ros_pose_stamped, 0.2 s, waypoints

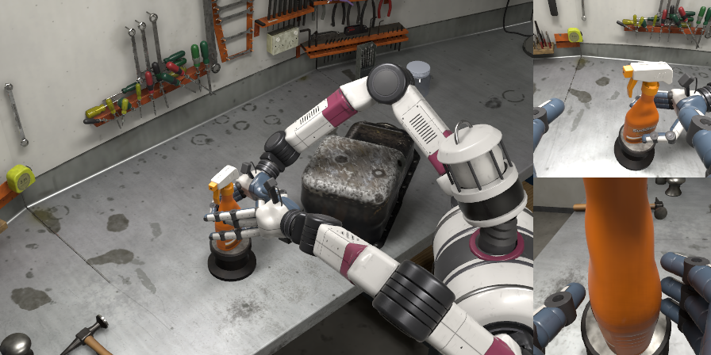R 672 -250 138, 48 78 -40, 85 -52 2, 66, tips 0 -42 144, 23 41 147, 0 41 147, -23 41 146. L 610 -103 336, 70 -66 -28, -69 -72 0, 102, tips 0 60 145, 23 -103 129, 0 -59 146, -23 -102 129. Camera 427 1126 1434, 9 -77 -64, -100 -9 -2
right_pose: {position: {x: 0.6724, y: -0.2499, z: 0.1383}, orientation: {x: -0.727, y: -0.415, z: -0.481, w: 0.260}}
right_gripper: {position: 0.0655}
right_thumb: {thumb_x: 0.0000, thumb_y: -0.0420, thumb_z: 0.1444}
right_index: {index_x: 0.0230, index_y: 0.0413, index_z: 0.1467}
right_middle: {middle_x: 0.0000, middle_y: 0.0412, middle_z: 0.1467}
right_ring: {ring_x: -0.0230, ring_y: 0.0413, ring_z: 0.1464}
left_pose: {position: {x: 0.6102, y: -0.1026, z: 0.3362}, orientation: {x: 0.742, y: -0.297, z: 0.559, w: 0.223}}
left_gripper: {position: 0.1015}
left_thumb: {thumb_x: 0.0000, thumb_y: 0.0603, thumb_z: 0.1450}
left_index: {index_x: 0.0230, index_y: -0.1032, index_z: 0.1286}
left_middle: {middle_x: 0.0000, middle_y: -0.0589, middle_z: 0.1465}
left_ring: {ring_x: -0.0230, ring_y: -0.1023, ring_z: 0.1292}

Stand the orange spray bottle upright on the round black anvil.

right_pose: {position: {x: 0.6704, y: -0.2534, z: 0.1413}, orientation: {x: -0.727, y: -0.415, z: -0.482, w: 0.260}}
right_gripper: {position: 0.0675}
right_thumb: {thumb_x: 0.0000, thumb_y: -0.0433, thumb_z: 0.1444}
right_index: {index_x: 0.0230, index_y: 0.0417, index_z: 0.1467}
right_middle: {middle_x: 0.0000, middle_y: 0.0422, middle_z: 0.1467}
right_ring: {ring_x: -0.0230, ring_y: 0.0415, ring_z: 0.1465}
left_pose: {position: {x: 0.6102, y: -0.1026, z: 0.3364}, orientation: {x: 0.741, y: -0.297, z: 0.559, w: 0.223}}
left_gripper: {position: 0.1016}
left_thumb: {thumb_x: 0.0000, thumb_y: 0.0600, thumb_z: 0.1449}
left_index: {index_x: 0.0230, index_y: -0.1038, index_z: 0.1288}
left_middle: {middle_x: 0.0000, middle_y: -0.0586, middle_z: 0.1464}
left_ring: {ring_x: -0.0230, ring_y: -0.1022, ring_z: 0.1299}
